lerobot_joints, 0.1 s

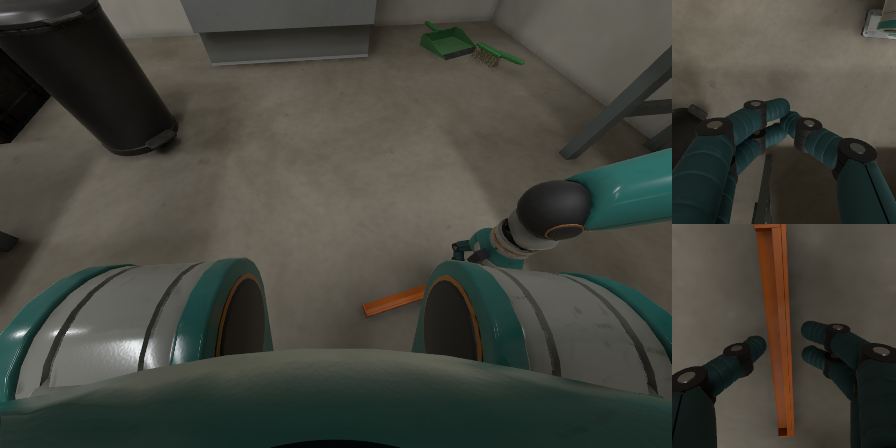R joints 64 64 -82 103 30 -50 -116, 326 -271 77, -2 -1 -100, -96 -29 2, 29, tips 0 -23 146, 12 22 147, -12 22 147. L joints 117 102 -36 137 119 -102 75, 416 264 633, 1 -1 -100, -100 -8 -1, 0, tips 0 5 144, 12 -4 146, -12 -4 146. Torso joints 33. Base. Head 0 58. Camera 167 0 537, 53 0 -85, 0 -100 0
{"right_j1.pos": 64.5, "right_j2.pos": 64.2, "right_j3.pos": -82.3, "right_j4.pos": 103.3, "right_j5.pos": 30.5, "right_j6.pos": -50.1, "right_j7.pos": -115.9, "right_grip.pos": 23, "right_thumb_x.pos": 0.0, "right_thumb_y.pos": -23.5, "right_thumb_z.pos": 145.6, "right_index_x.pos": 11.5, "right_index_y.pos": 21.9, "right_index_z.pos": 146.6, "right_middle_x.pos": -11.5, "right_middle_y.pos": 22.5, "right_middle_z.pos": 146.8, "left_j1.pos": 116.5, "left_j2.pos": 102.4, "left_j3.pos": -36.2, "left_j4.pos": 136.9, "left_j5.pos": 119.1, "left_j6.pos": -102.2, "left_j7.pos": 74.9, "left_grip.pos": 0, "left_thumb_x.pos": 0.0, "left_thumb_y.pos": 5.4, "left_thumb_z.pos": 144.5, "left_index_x.pos": 11.5, "left_index_y.pos": -3.7, "left_index_z.pos": 146.2, "left_middle_x.pos": -11.5, "left_middle_y.pos": -4.2, "left_middle_z.pos": 146.0, "t1.pos": 32.9, "forward.pos": 0.0, "left.pos": 0.0, "turn_left.pos": 0.0, "pan.pos": 0.1, "tilt.pos": 58.0}

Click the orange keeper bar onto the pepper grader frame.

{"right_j1.pos": 63.8, "right_j2.pos": 61.6, "right_j3.pos": -82.7, "right_j4.pos": 98.2, "right_j5.pos": 30.0, "right_j6.pos": -47.5, "right_j7.pos": -116.7, "right_grip.pos": 6, "right_thumb_x.pos": 0.0, "right_thumb_y.pos": -13.6, "right_thumb_z.pos": 142.0, "right_index_x.pos": 11.5, "right_index_y.pos": 13.4, "right_index_z.pos": 144.1, "right_middle_x.pos": -11.5, "right_middle_y.pos": 14.6, "right_middle_z.pos": 144.2, "left_j1.pos": 116.5, "left_j2.pos": 102.4, "left_j3.pos": -36.2, "left_j4.pos": 136.9, "left_j5.pos": 119.1, "left_j6.pos": -102.2, "left_j7.pos": 74.9, "left_grip.pos": 0, "left_thumb_x.pos": 0.0, "left_thumb_y.pos": 4.5, "left_thumb_z.pos": 143.5, "left_index_x.pos": 11.5, "left_index_y.pos": -2.1, "left_index_z.pos": 145.4, "left_middle_x.pos": -11.5, "left_middle_y.pos": -2.4, "left_middle_z.pos": 145.2, "t1.pos": 32.9, "forward.pos": -0.1, "left.pos": -0.1, "turn_left.pos": 0.0, "pan.pos": 0.2, "tilt.pos": 58.0}
